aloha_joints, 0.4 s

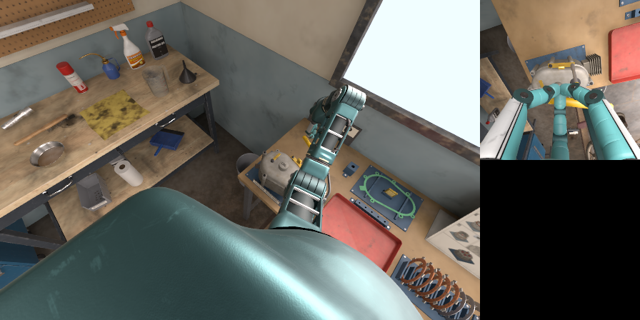R joints -16 43 79 18 -86 155, 610 191 308, 0 0 -100, -70 -71 0, 0, tips 0 -8 152, 6 4 153, -7 4 152. Torso joints 841. Base. Camera 77 49 900, 36 37 -86, 72 -69 0
[-0.284, 0.753, 1.377, 0.320, -1.499, 2.713, 0.00, 0.000, -0.008, 0.152, 0.006, 0.004, 0.153, -0.007, 0.004, 0.152, 0.841, 0.000, 0.000, 0.000]

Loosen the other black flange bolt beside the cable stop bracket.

[-0.277, 0.746, 1.398, 0.315, -1.513, 2.727, 0.00, 0.000, -0.009, 0.152, 0.005, 0.004, 0.152, -0.006, 0.003, 0.151, 0.841, 0.000, 0.000, 0.000]
